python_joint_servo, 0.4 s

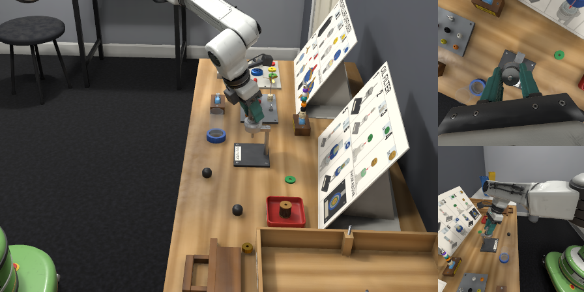R joints -40 80 102 94 -53 -76 93, 876 -31 941, 39 18 -90, 42 -91 0, 32. Torso joints 515. Base. Camera 626 -1234 1652, 11 82 -56, 99 -12 1
arm.servo_j([-0.697, 1.388, 1.780, 1.646, -0.916, -1.331, 1.622])
arm.gripper.move(0.032)
torso.move(0.515)
base.move(0.000, 0.000, 0.000)

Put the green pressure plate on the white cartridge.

arm.servo_j([-0.701, 1.405, 1.764, 1.658, -0.936, -1.347, 1.627])
arm.gripper.move(0.047)
